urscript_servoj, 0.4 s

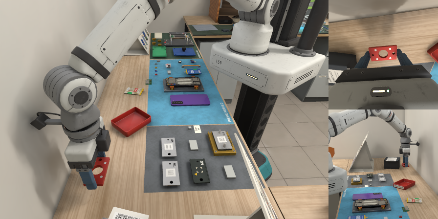R joints -10 67 58 -1 56 45, 759 119 856, 0 -1 -100, -57 -82 1, 77. Torso joints 562. Base. Camera 801 463 1261, -46 -66 -60, -82 58 0
servoj([-0.1706, 1.1624, 1.0052, -0.0089, 0.9764, 0.7779])
rq_move(77)
set_torso([0.562])
set_base([0.000, 0.000, 0.0000])

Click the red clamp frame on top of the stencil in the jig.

servoj([-0.2028, 1.0091, 1.3067, -0.0043, 0.8325, 0.3055])
rq_move(102)
set_base([0.000, 0.000, -0.0001])
